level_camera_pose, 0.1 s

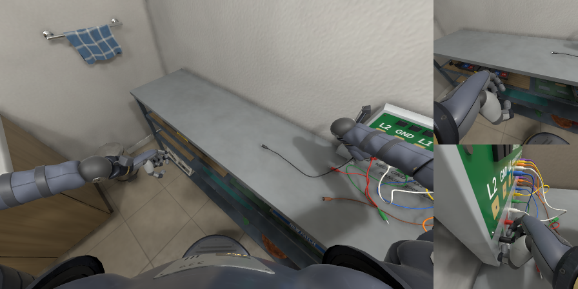R 617 519 381, 44 80 42, 68 1 -73, 10, tips 18 29 107, 17 65 108, 6 43 72, -10 41 63, -21 40 57. L -194 507 280, 57 82 -8, -14 0 -99, 13, tips 17 -27 107, 17 -67 107, 7 -44 74, -10 -40 66, -22 -39 60. Base. Head -2 52. Camera 597, 0 79 62, 100 0 0
R654630345544580542568501427010t500500500i500500500m500500500r500500500l500500500 L452627320557582492486500401013t500500500i500500500m500500500r500500500l500500500 B500500500 E500500

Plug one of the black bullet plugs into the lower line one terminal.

R654630345544580542568501427011t500499500m500500503r500500505l500500502 Li501500500l500500499
